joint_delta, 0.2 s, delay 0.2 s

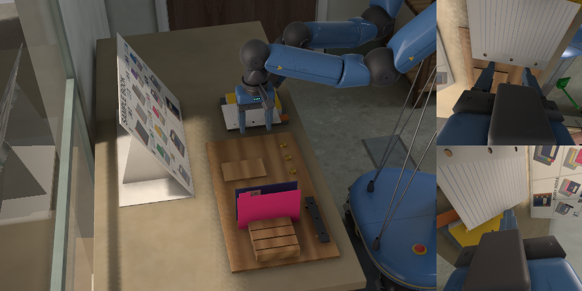R joints -27 20 90 -15 -72 -64, 642 7 92, 64 5 -76, 77 0 64, 0. L joints -7 38 69 1 -106 -82, 642 139 89, 0 -2 -100, -100 -1 0, 60. Torso joints 658. Base. Camera 877 1413 1109, -8 -76 -64, -99 14 -5

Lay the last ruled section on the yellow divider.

R579422606558489417500 L419491514508498581499 B500500500
